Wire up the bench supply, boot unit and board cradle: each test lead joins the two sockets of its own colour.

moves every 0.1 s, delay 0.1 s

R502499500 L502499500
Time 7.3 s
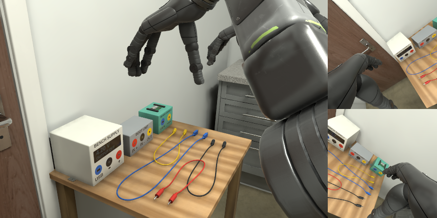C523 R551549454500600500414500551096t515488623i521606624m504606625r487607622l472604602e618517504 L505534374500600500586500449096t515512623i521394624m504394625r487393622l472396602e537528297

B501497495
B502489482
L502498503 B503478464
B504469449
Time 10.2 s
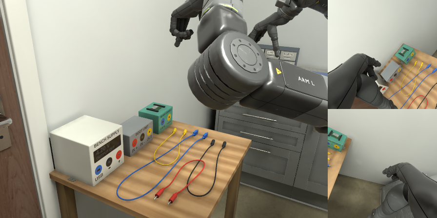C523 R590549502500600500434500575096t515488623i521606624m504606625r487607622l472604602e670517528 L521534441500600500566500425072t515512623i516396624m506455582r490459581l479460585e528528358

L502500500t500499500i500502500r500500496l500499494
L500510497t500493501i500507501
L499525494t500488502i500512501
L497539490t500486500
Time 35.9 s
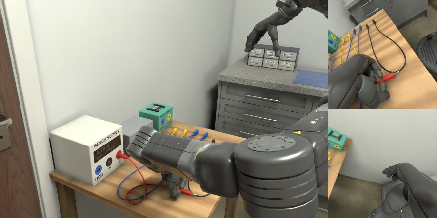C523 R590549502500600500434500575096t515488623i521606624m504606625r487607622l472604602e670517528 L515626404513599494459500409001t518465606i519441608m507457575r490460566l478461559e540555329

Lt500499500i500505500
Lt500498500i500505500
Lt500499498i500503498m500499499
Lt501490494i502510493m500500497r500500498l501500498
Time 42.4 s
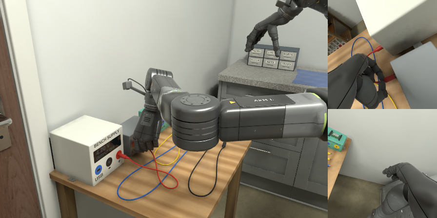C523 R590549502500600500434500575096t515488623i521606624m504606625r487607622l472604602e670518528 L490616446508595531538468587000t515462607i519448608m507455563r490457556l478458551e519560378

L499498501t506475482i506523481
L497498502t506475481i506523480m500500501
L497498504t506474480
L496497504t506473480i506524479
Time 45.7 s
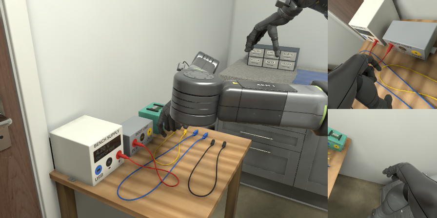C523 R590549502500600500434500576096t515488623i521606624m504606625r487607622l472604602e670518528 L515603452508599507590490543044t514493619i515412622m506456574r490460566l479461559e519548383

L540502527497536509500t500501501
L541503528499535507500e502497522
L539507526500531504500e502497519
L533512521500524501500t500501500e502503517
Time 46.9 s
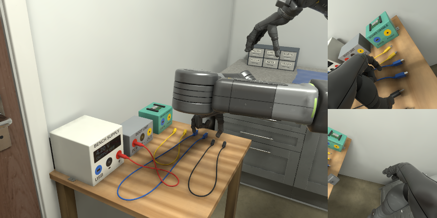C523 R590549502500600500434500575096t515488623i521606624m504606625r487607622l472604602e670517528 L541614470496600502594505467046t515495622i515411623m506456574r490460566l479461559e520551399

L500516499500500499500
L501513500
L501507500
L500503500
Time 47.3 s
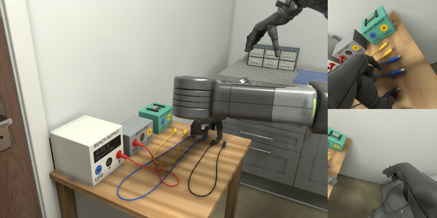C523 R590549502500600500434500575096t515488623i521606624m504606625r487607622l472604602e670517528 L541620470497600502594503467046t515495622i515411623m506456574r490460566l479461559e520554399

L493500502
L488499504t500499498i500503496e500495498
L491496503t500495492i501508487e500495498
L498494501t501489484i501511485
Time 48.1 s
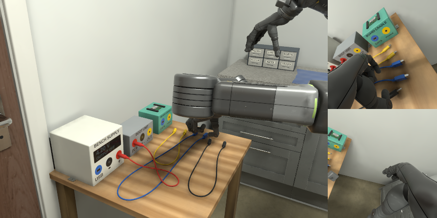C523 R590549502500600500434500575096t515488623i521606624m504606625r487607622l472604602e670517528 L537618471497600502594503467026t516482607i516426608m506456574r490460566l479461559e520553398

L505500494504497498500t501491500i501505500
L505501493504497498500i501504500
L506501492503497498500t500501500
L506500493503496498500t500500498i502510496m500500499r500500499l500500499
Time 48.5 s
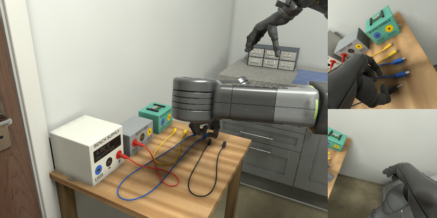C523 R590549502500600500434500575096t515488623i521606624m504606625r487607622l472604602e670517528 L539618469499600507596503471010t517470607i518435608m506456574r490460566l479461559e520554395

L505500493503496498500t500503500i500501500m500500501r500500501l500500501
L505500493503497498500t500498500i499500500
L506501493503497498500t501490497i500506498m500500499r500500499l500500499
L505501493503497498500t500497500i499498501m500500499r500499500l501500500
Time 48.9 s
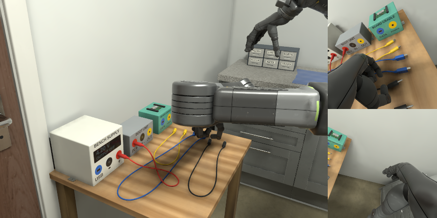C523 R590549502500600500434500575096t515488623i521606624m504606625r487607622l472604602e670517528 L541619466502599511597501476009t517471606i518438607m506457575r490460566l478461560e519555392

L504500496502498498500m500500499
Lt500504502m500500501r500500501l500500501
hold
hold
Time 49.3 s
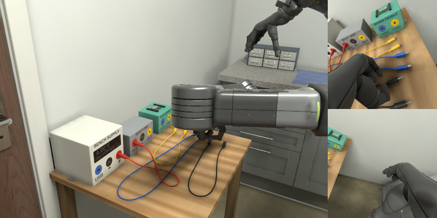C523 R590549502500600500434500575096t515488623i521606624m504606625r487607622l472604602e670517528 L542619465504599514598499479007t517469606i518437608m506457574r490460566l479461560e519556391

L501506499500503501500e500500499
L500512499500506501500e500502497
L500514499500505501500
L500512500t500497500i501503500
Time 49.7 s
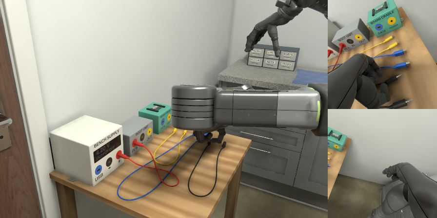C523 R590549502500600500434500575096t515488623i521606624m504606625r487607622l472604602e670517528 L542623465504599513596500474008t518469606i518437608m506457574r490460566l478461560e519557390

L501508500t500495500i501505500
L501504500
L501501500i500505500
Li500505500
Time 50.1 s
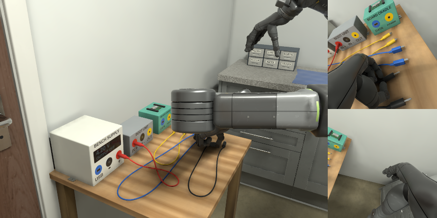C523 R590549502500600500434500575096t515488623i521606624m504606625r487607622l472604602e670517528 L542626465503599514596500473001t518465606i519441608m506457574r490460566l478461560e519559390

Lt500499500i500505500
Lt500498500i501505500
Lt500502500i500501500
Lt501494496i502507495m500500499r500500498l501500499
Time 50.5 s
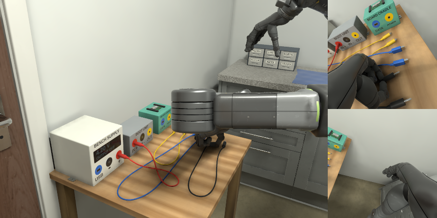C523 R590549502500600500434500575096t515488623i521606624m504606625r487607622l472604602e670517528 L542626465503599514596500473000t518464607i519445608m506457574r490460566l478461560e519559390

L501499499t502485490i503514489m500500497r500500497l501500497
L501492499t503479486i504519486
L501483499500499500500t502481488i503517488m500500497r500500497
L499473499500494500500t502486492i503513492m500500497r500500497l501500497
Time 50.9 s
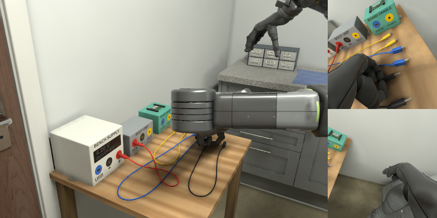C523 R590549502500600500434500575096t515488623i521606624m504606625r487607622l472604602e670517528 L542624465504599513596500473000t518462604i520448606m506457571r490460564l479461557e519559390

L497468497500488500500t501490495i501509495m500500497e500485504
L489467492500479502500t502491496i502508496m500500497r500500497e500484506
L480472486500471503500t502489495i502510495m500500497r500500497l500500498e501488506
L474482482500466504500t502488494i501511494m500500497l500500498e502488508
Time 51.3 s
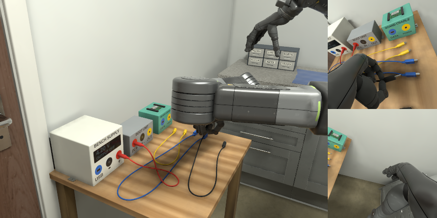C523 R590549502500600500434500575096t515488623i521606624m504606625r487607622l472604602e670517528 L539612462499599514600502495000t517463605i519448607m506457568r490460561l479461555e519553391

L472490481499465505500t503485492i503513492m500500497r500499497l500500498e502481509
L472496481498465505500t503483490i503515490m500500497l500499498e503476511
L471497482498466504500t503481488i503517488m500499498e505474512
L470498481497465504500t504479486i504519486m500499498r500499499e505476511
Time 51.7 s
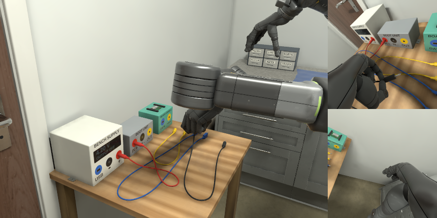C523 R590549502500600500434500575096t515488623i521606624m504606625r487607622l472604602e670517528 L528609456488599511592507538000t517463606i519448607m506456565r490460558l479460552e520546394

L469499481497466504500t504478485i504519485m500499499l500499499e505483511
L468503484497469503500r500499499e502495507
L469508488497474502500t504479487i504518486r499499499
L476513495498483502500t504483490i503515490m500499499l500499499
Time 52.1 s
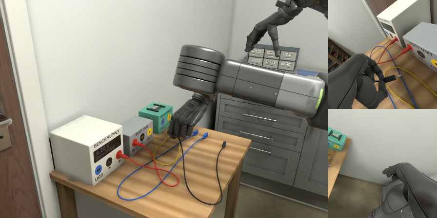C523 R590549502500600500434500575096t515488623i521606624m504606625r487607622l472604602e670517528 L512609447481598498560513579000t516462606i519449607m506455563r490459557l478459551e522539398

L483514500499490502500t503488493i502511493m500499498r500499498
L493509502t503490495i502509495m500499499r500499499
L499503501500499500500t502493497i501506497m500501501r500499500l500500501
Lt502495498i501504498m500501504r500500503l501501503
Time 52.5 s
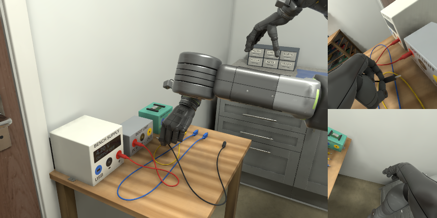C523 R590549502500600500434500575096t515488623i521606624m504606625r487607622l472604602e670517528 L506614447480598494549516586000t516463606i519448608m506454561r490458555l478458550e522543401

Lm500501505r500501504l501501504
L500499501t502494497i501506497l501501503
L495501505500496500500t502493497i501506496
L489503509500491499500t502492496i501507495
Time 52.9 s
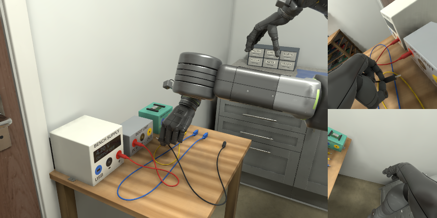C523 R590549502500600500434500575096t515488623i521606624m504606625r487607622l472604602e670517528 L506615447480598494548515586000t516463607i519448609m506456566r490458559l479459554e522543401

L486504511500487499500
L485503511500487499500t503491495i502508495
L487501509500491500500
L489499506500495500500t502490495i502509494
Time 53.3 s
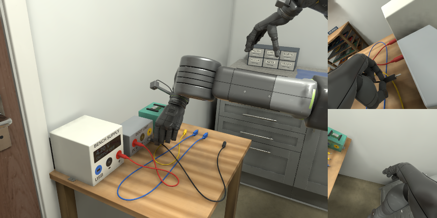C523 R590549502500600500434500576096t515488623i521606624m504606625r487607622l472604602e670517528 L500617452483598490533515593000t516463607i520448608m506456566r490458559l479459554e523546407

L494498503500498500500t502489494
Li501510494m500500499r500499499l500500499
Lt503488493i502511493m500500498r500499498l500499498
Lm500500497
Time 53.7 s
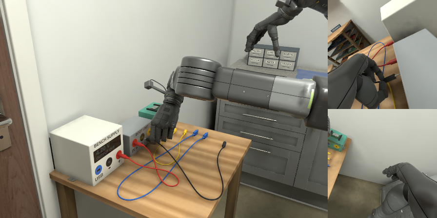C523 R590549502500600500434500575096t515488623i521606624m504606625r487607622l472604602e670517528 L497616453484598489530515594000t516463607i519448608m506456566r490458559l479459554e524547410

L501499500500501500500r500499498l500499498
L501499500499505499500
L501498499499509499500
L501498499500507499500e500493498
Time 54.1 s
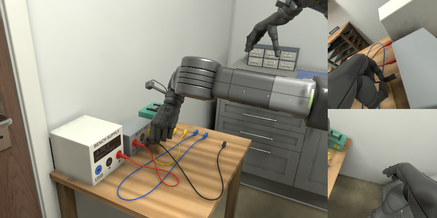C523 R590549502500600500434500575096t515488623i521606624m504606625r487607622l472604602e670517528 L497617453484598489535516592000t517463607i519448608m507456564r490457557l478458551e524547410

L501498499500503500500
hold
hold
L499499501500501500500
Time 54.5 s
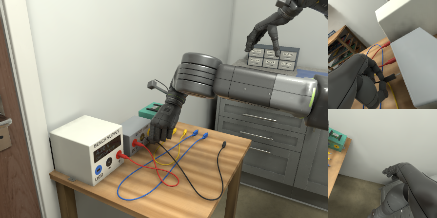C523 R590549502500600500434500575096t515488623i521606624m504606625r487607622l472604602e670517528 L497616453484598490539516591000t517463607i519448608m507456564r490457557l478458551e524545409

L498499501
L497499501500501500500
L497499501
L497498502
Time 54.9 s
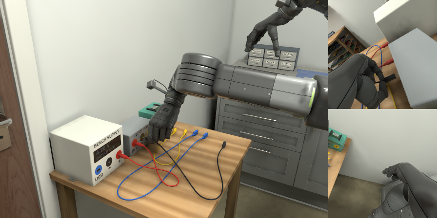C523 R590549502500600500434500575096t515488623i521606624m504606625r487607622l472604602e670517528 L496617453484598490540516590000t517463607i519448608m507456564r490457557l478458551e524546409

L498498502
L498497502
L497497502
Lt503485492i503513491m500499499r499500499
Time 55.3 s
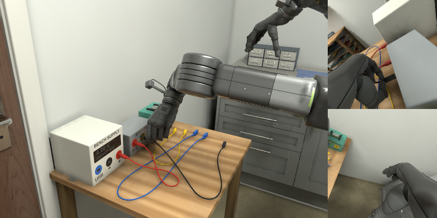C523 R590549502500600500434500575096t515488623i521606624m504606625r487607622l472604602e670517528 L495616454484598490540516590000t516463607i519448608m507456564r490457557l478458551e524546410

Lt503483490i503515489
L500499501t504481488i504517487
Lt504479487i504518486
Lt505477485i505520484
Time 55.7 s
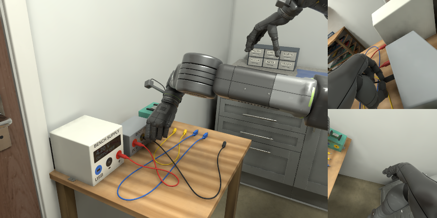C523 R590549502500600500434500575096t515488623i521606624m504606625r487607622l472604602e670517528 L494616455484598490540516590000t516463607i519448608m507455563r489457556l478458551e524546411

Lt505476483i505521482
L499498501t505476482
L497498502t504479486i504519485
L495499504
L494499505t505477483i505521482
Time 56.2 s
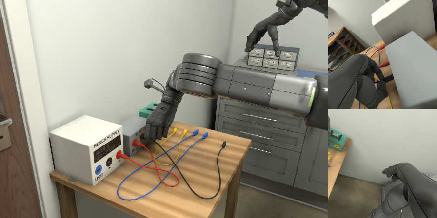C523 R591549502500600500434500575096t515488623i521606624m504606625r487607622l472604602e670517528 L494616455484598490540516590000t516462607i519448608m507455563r489457556l478458551e524546411

L494499505t506474481i506523480
L494499505t506474480i506524479
L494499505t506473479i506525478
L492499506t507473478i507525477
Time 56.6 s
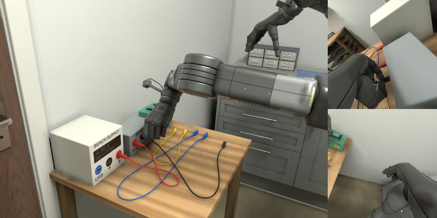C523 R591549502500600500434500575096t515488623i521606624m504606625r487607622l472604602e670517528 L493616456484598490540516590000t515462607i519448609m507455563r489457556l478458551e525547413

L491499505i507526476
L492499504t507473478m500501501
L496499501t506480484i505520483m500501503r500500502l500500501
L500499498t504494495i502505494m500500504r500501504l501503503
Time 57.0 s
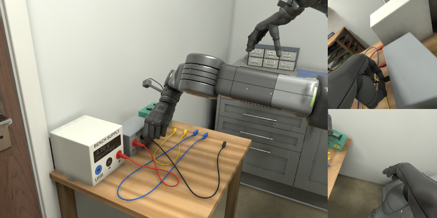C523 R591549502500600500434500575096t515488623i521606624m504606625r487607622l472604602e670517528 L493616456484598490540516590000t515461607i519447609m507455563r489457556l478458551e525547413

L501499498t503506500i500493498m500501509r501504507l501502505
Lt503507501i499491499m500501505r501502507
Lt502508501i499491501m500500506r500501505l500500503
Lt501505500i499495501m500500504r500499503
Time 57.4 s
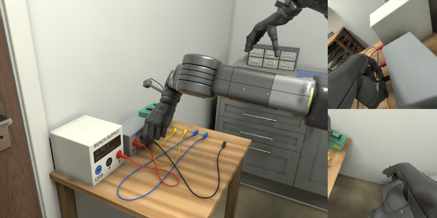C523 R590549503500600500434500576096t515488623i521606624m504606625r487607622l472604602e670517528 L493616456484598490540516590000t517463606i520444607m507456569r490460561l478461555e524547412

Lt499501499i499499500r500500502l500500502
Li499501500
Ll500500502
L501499499t500499500
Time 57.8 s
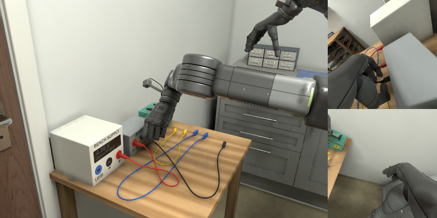C523 R590549502500600500434500575096t515488623i521606624m504606625r487607622l472604602e670517528 L493616456484598490540516590006t517468606i518438608m507456574r490460566l478460558e524546412

L503494499l501500501
L506485499
L512475497500503499500
L519471492501509499500e498477483
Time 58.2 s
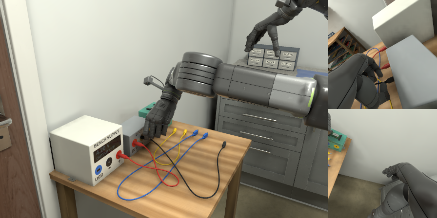C523 R590549502500600500434500575096t515488623i521606624m504606625r487607622l472604602e670517528 L493614456484598490540516590005t517468606i518438608m507456574r490460566l479460559e524545411

L529472493502518497500t500506500i500494500e498472476
L539479498502528496500t499512501i498489500e499476477
L543488507501536494500t498515502i498484500
L541494515501539494500t497518508i498483508
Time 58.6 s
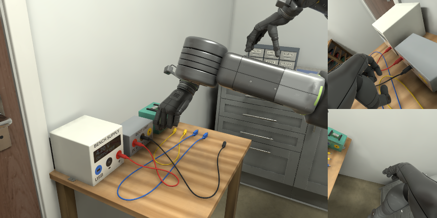C523 R590549502500600500434500575096t515488623i521606624m504606625r487607622l472604602e670517528 L507603454486599497567511574017t517475607i517431608m507456574r490460566l479460559e523535402

L538499518501539493500t498516513i499483515
L536501519500539493500t499511512i499489513e500495492
L535500519499539493500e501493494
L536500520498539494500
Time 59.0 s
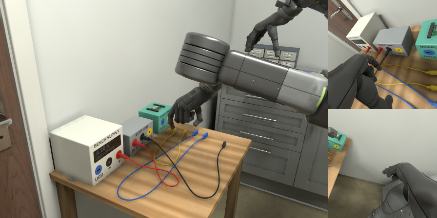C523 R590549502500600500434500576096t515488623i521606624m504606625r487607622l472604602e670517528 L523603462496600503597503525045t515493620i515411622m507456574r490460566l479460559e523533397

L537500520498538495500t500501501
L539501522498538496500t500502501
L538505521498535497500e501500508
L536511519499530499500e502502514
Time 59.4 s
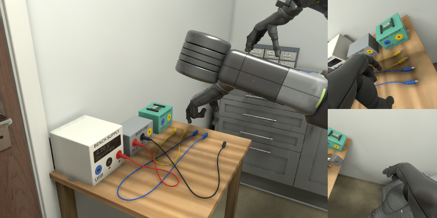C523 R590549502500600500434500575096t515488623i521606624m504606625r487607622l472604602e670517528 L539604471503600499596496471046t515495622i515411623m507456574r490460566l479460559e523532397

L527517514500521500500
L515522507501512500500
L505518502501505499500
L501509499
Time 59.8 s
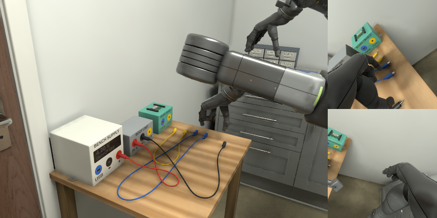C523 R591549502500600500434500575096t515488623i521606624m504606625r487607622l472604602e670517528 L548610476503600497585496447047t515495622i515411623m507456574r490460566l479460559e524534403

hold
hold
hold
L499506500498500498500
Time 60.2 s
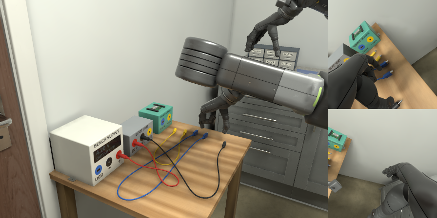C523 R590549502500600500434500575096t515488623i521606624m504606625r487607622l472604602e670517528 L548613476504600498584495446046t515495622i515411623m507456574r490460566l479460559e523536403

L499513500497500496500
L499515499
L500511499499500499500
L501507499
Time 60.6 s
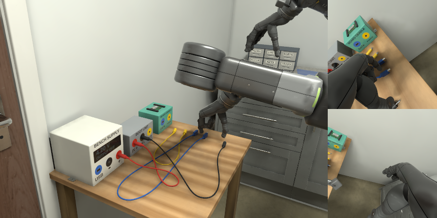C523 R590549502500600500434500575096t515488623i521606624m504606625r487607622l472604602e670517528 L547618475508600495584491446047t515495622i515411623m507456574r490460566l479460559e523538403

hold
L502499499
L504497498
L506496497e501495501
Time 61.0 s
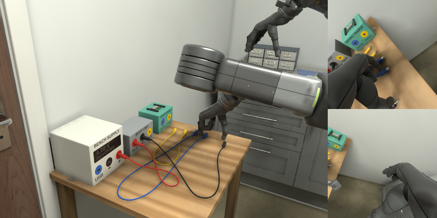C523 R590549502500600500434500575096t515488623i521606624m504606625r487607622l472604602e670517528 L548619475508600494584491446047t515495622i515411623m507456574r490460566l479460559e523540403

L507496496
L507496496
L507497496
L507498496
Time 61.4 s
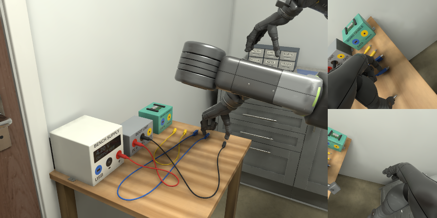C523 R590549502500600500434500575096t515488623i521606624m504606625r487607622l472604602e670517528 L550618474508600495584491446047t515495622i515411623m507456574r490460566l479460559e523538404

L507499495
L506500495
L506501496
L506501496
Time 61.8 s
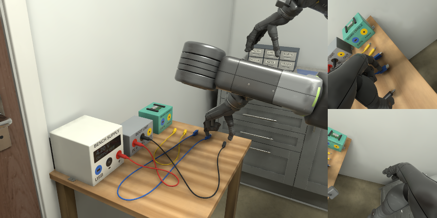C523 R590549502500600500434500575096t515488623i521606624m504606625r487607622l472604602e670517528 L553618472508600495584491446047t515495622i515411623m507456574r490460566l479460559e523538404

L506501496
hold
L503500499
hold
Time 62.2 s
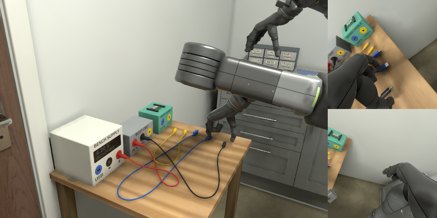C523 R590549502500600500434500575096t515488623i521606624m504606625r487607622l472604602e670517528 L554619471508600495584491446047t515495622i515411623m507456574r490460566l479460559e523539404

Lt500498498i500503496
L501498499t501494492i501509487
L501495499t501488485i501512486
L501491499t501488486i501511489
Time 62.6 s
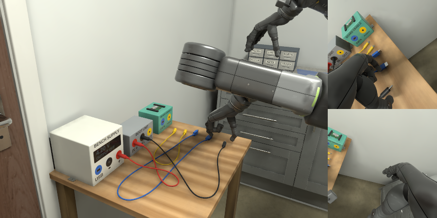C523 R590549502500600500434500575096t515488623i521606624m504606625r487607622l472604602e670517528 L555619471508600494584491446042t515493620i515416618m507456574r490460566l479460559e523539405

L500490500t501489491i502510496
L495494502503501500500t501491497i501509499
L491500504505503500500t501496500i501505500
L488504504506503500500i500504500e497504488
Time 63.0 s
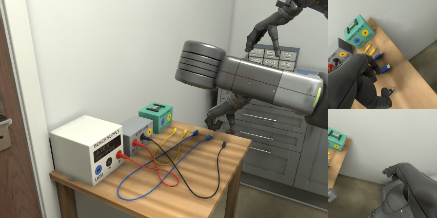C523 R591549502500600500434500575096t515488623i521606624m504606625r487607622l472604602e670517528 L553616472508600497583492445019t517478606i517431608m507456574r490460566l479460559e523538403

L488503505506503500500
L488502505506503500500t500499500
L489503505506503500500t500496499
L489503505506503500500t500499499i501502499l500501500
